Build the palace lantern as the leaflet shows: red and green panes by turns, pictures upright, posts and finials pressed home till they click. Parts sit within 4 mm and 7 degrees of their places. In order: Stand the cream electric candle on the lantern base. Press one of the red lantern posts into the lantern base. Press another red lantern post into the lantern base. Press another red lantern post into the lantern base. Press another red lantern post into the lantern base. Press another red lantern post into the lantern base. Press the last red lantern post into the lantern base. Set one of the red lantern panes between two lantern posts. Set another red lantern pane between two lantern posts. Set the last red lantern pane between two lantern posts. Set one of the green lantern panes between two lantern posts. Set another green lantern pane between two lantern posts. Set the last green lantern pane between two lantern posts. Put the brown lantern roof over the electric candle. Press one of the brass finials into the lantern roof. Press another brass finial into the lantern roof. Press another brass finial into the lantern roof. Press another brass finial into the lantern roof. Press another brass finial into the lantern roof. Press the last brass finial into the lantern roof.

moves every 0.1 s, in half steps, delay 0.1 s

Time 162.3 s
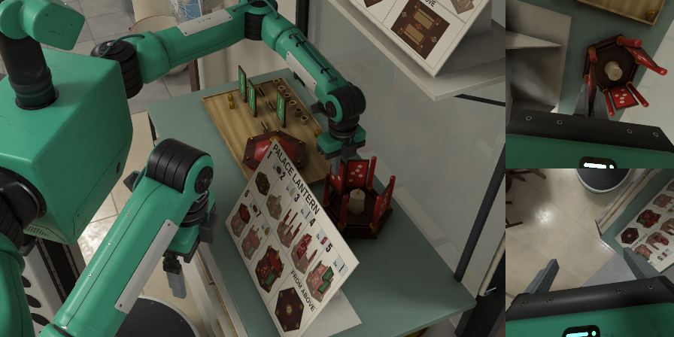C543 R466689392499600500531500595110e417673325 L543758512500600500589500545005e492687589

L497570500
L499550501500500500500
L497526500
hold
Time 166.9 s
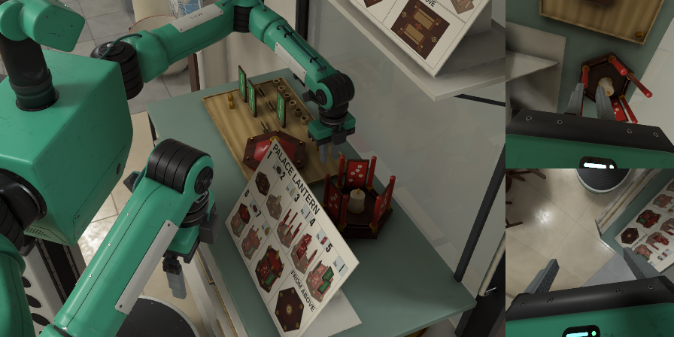C543 R466689392499600500531500595110e417673325 L537756528500600500590500544022e481687602

L467502600
L468504602501502501500
L467506603
L467506603500502500500
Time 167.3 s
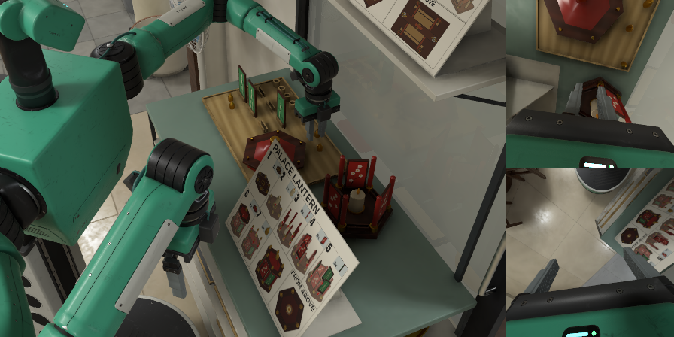C543 R466689392499600500531500595110e417673325 L530756550500600500591500543025e464688616

L467504603500504500500
L467502603
L468500602
L468500602503502500500
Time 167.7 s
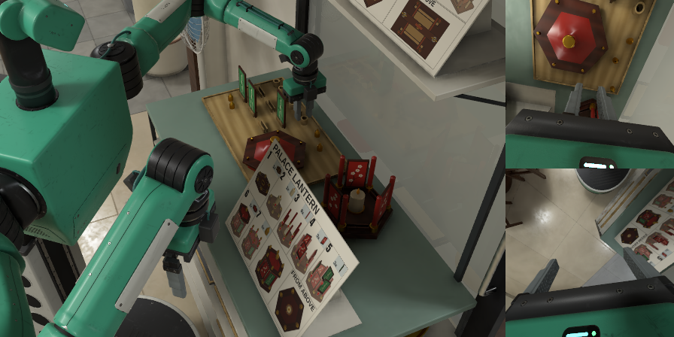C543 R466689393499600500531500595110e417673325 L523758574500600499591500541025e446689625

L468498602
L468498602500502500500e434506515
L468504602500502500500e438508511
L468512599501502499500e448506509
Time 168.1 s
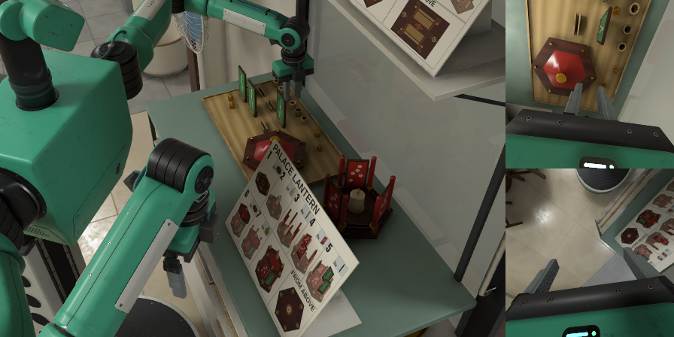C543 R466689392499600500531500595110e417674325 L517758596500600500592500539025e430689630

L472524589501502499500e459502506
L477536572501502501500
L484538540
L495534511
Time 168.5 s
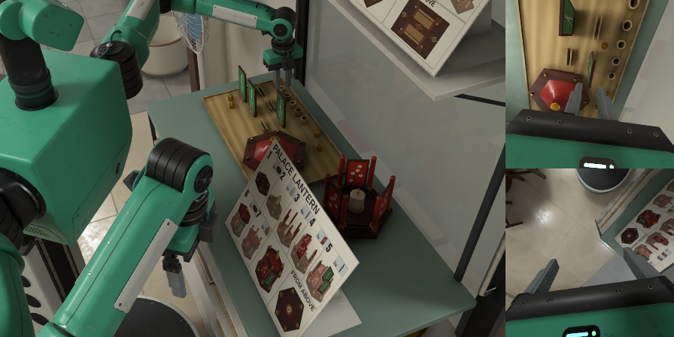C543 R465689393499600500531500595110e417674325 L511764616500600500593500538025e421690631

L497520500
hold
hold
hold
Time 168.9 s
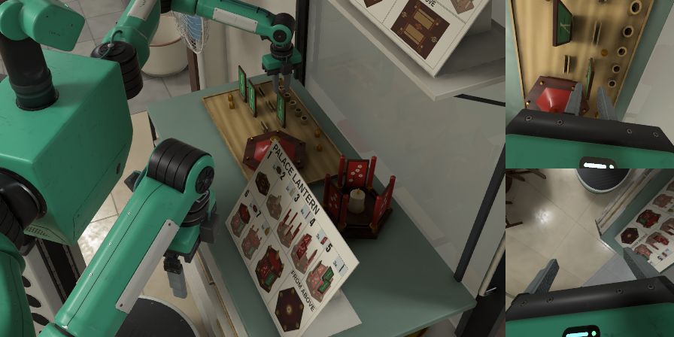C543 R466689392499600500531500595110e417674325 L510769617499600500593500538025e421690631

L500516497
L503536497
L500550497
L499556499
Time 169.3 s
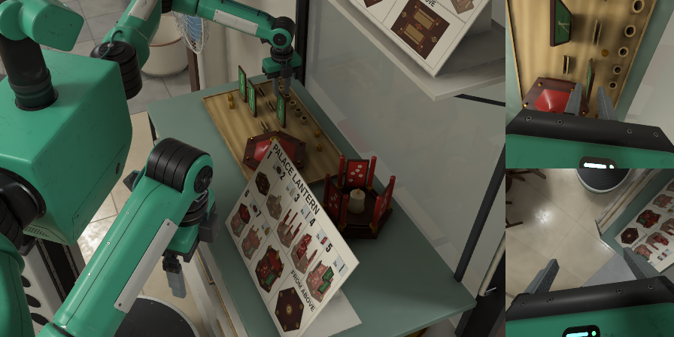C543 R466689392499600500531500595110e417674325 L511773617500600500593500538025e423690631

L499548499
L497534497
L496518499
hold
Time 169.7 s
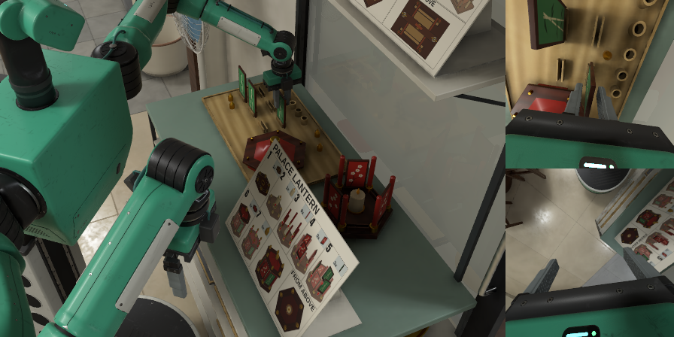C543 R466689393499600500531500595110e417674325 L511784617499600500593500538025e427689630

hold
L499496499499500499475
hold
hold
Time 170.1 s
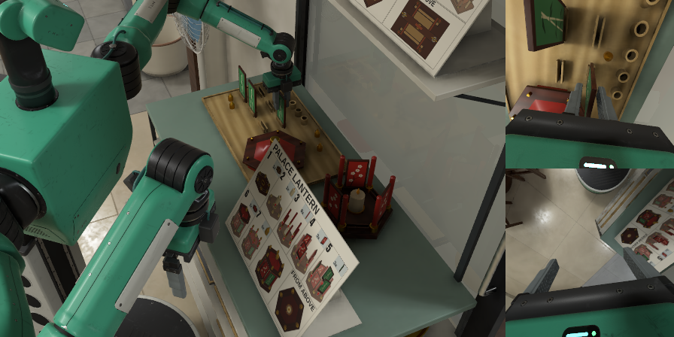C543 R466689392499600500531500595110e417674325 L511785617500600500593500538025e427689630

hold
hold
hold
L497474497
L498452496e486506500
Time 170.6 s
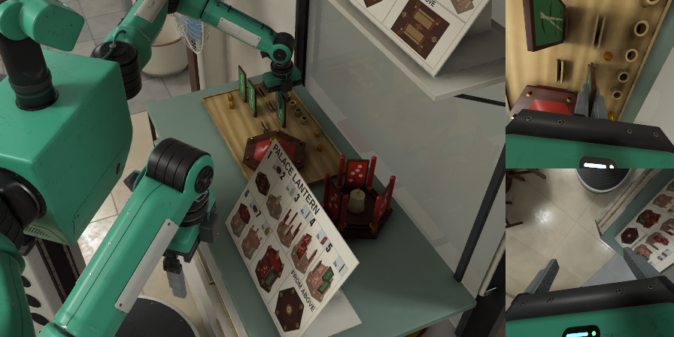C543 R466689392499600500531500595110e417674325 L511785617500600500593500538005e427689630

L508436480e493508502
L521430460
L533434438
L538444421
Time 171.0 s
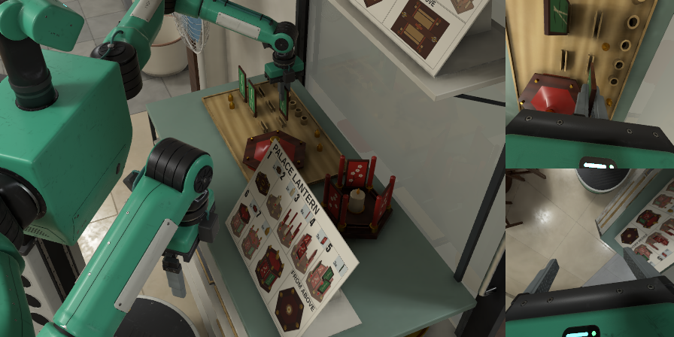C543 R465689393499600500531500595110e417674325 L513772613500600499593500538005e425690630

L540452414
L541454409
L539456408500498500500
L537458408
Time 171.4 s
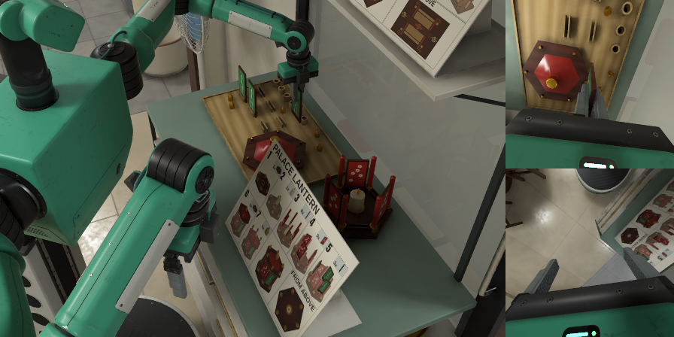C543 R466689392499600500531500595110e417674325 L523761595500600500593500538005e437690628

L535460407500498500500
L536460405500498500500
L538460404500498500500e575488461
L536462405499496499500e576484456
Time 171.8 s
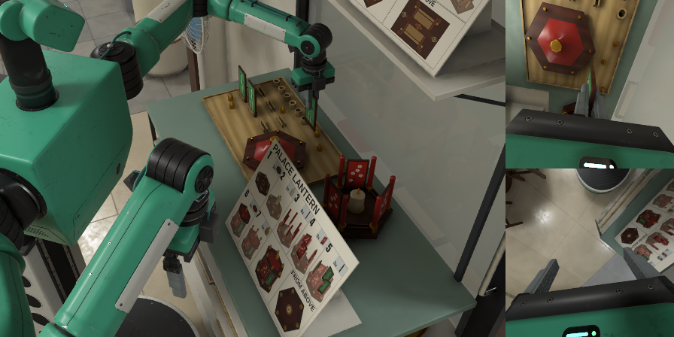C543 R466689393499600500531500595110e417674325 L531753575500600500592500539005e452689622

L538460407e578484452
L538462410500498500500e575482449
L542462408500498500500
L544464409
